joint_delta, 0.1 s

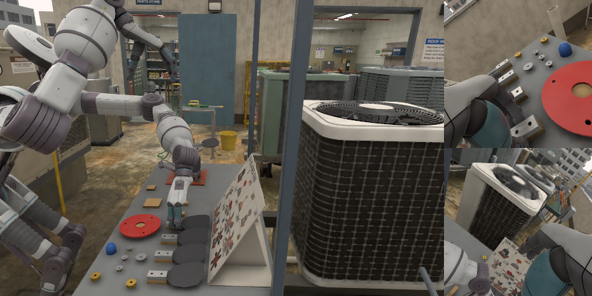R joints 130 53 -46 112 81 -115 50, 619 -273 564, 0 0 -100, 100 0 0, 119, tips 21 -14 152, 30 130 154, 6 130 155. L joints 120 -1 -107 71 117 -41 -38, 691 -339 33, 0 0 -100, 12 99 0, 18, tips 21 -40 153, 33 -78 154, 9 -78 154. Torso joints 377. Base. Camera 752 -1294 637, 10 94 -31, 99 -10 2

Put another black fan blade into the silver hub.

R500500500501500500501500 L510505506511499494510485t503473490i498514496m499513494 B500500500
